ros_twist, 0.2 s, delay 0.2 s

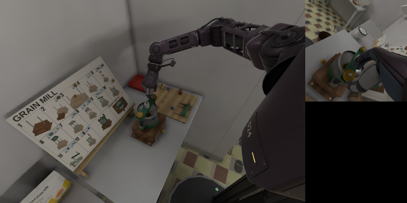R 429 -308 227, 0 0 -100, 12 99 0, 37, tips 12 15 104, 20 64 105, 5 63 105, -8 33 56, -18 33 50. Base. Camera 262 182 742, 22 -63 -74, -96 -29 -4

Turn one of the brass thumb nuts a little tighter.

twist: {linear: {x: 0.000, y: 0.000, z: 0.000}, angular: {x: 0.00, y: 0.00, z: 0.00}}
gripper: {position: 0.036}
thumb: {thumb_x: 0.000, thumb_y: 0.000, thumb_z: 0.000}
index: {index_x: 0.000, index_y: 0.000, index_z: 0.000}
middle: {middle_x: 0.000, middle_y: 0.000, middle_z: 0.000}
ring: {ring_x: 0.000, ring_y: 0.000, ring_z: 0.000}
little: {little_x: 0.000, little_y: 0.000, little_z: 0.000}
cmd_vel: {linear: {x: 0.000, y: 0.000}, angular: {z: 0.00}}
